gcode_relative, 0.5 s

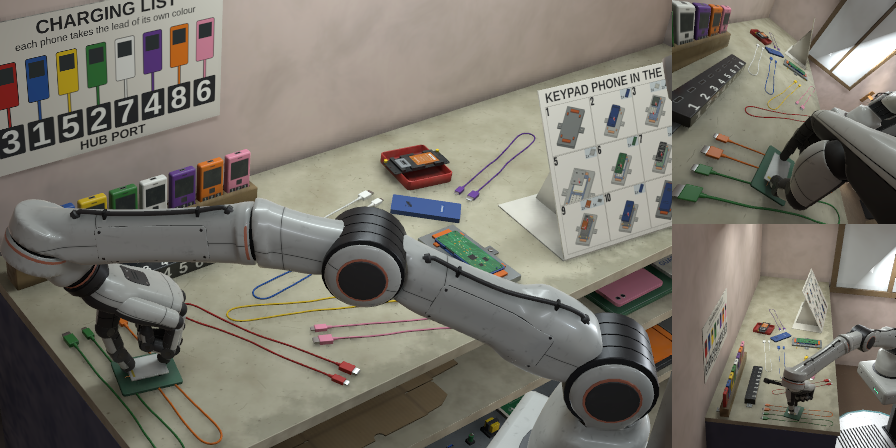R 664 207 33, -2 -1 -100, -56 -83 1, 16, tips 22 41 175, 22 95 178, 9 63 95, -14 59 84, -31 58 76. Camera -144 1156 1139, 39 -72 -57, -85 -52 8

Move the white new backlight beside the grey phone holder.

G91 G1 X-8.5 Y-25.2 Z27.2 A0.0 B0.0 C2.5 S2.0
M100 (thumb) 0.7 4.1 -1.4
M100 (index) 0.2 -4.4 -1.0
M100 (middle) 0.1 1.2 -3.0
M100 (ring) -0.8 1.3 -2.9
M100 (little) -0.7 0.1 -2.2
